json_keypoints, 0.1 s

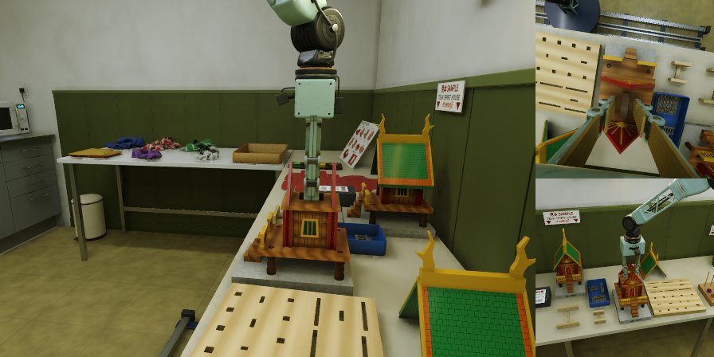R 558 -585 221, 0 0 -100, 100 0 0, 40. Camera -219 -596 427, 96 14 -23, 15 -99 0
{"arm": {"points": [558.4, -585.0, 341.1, 528.3, -584.6, 221.1, 588.4, -584.7, 221.1]}}

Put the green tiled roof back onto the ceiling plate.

{"arm": {"points": [558.3, -584.9, 355.1, 528.2, -584.6, 235.1, 588.4, -584.7, 235.1]}}
